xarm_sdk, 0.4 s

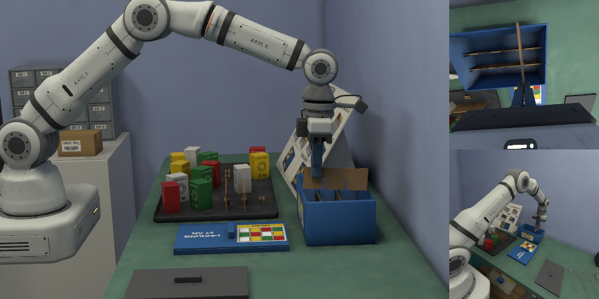R 700 -76 148, -6 1 -100, 1 -100 -1, 2. Base. Camera 572 -1500 520, -4 98 -22, 100 4 -4
arm.set_servo_cartesian([700.3, -76.1, 148.2, -179.5, 3.4, 0.6])
arm.set_gripper_position(15)
base.move(0.0, 0.0, 0.0)

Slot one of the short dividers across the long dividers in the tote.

arm.set_servo_cartesian([707.7, -76.5, 136.2, -179.7, 4.7, 0.5])
arm.set_gripper_position(0)
base.move(0.1, 0.0, 0.0)
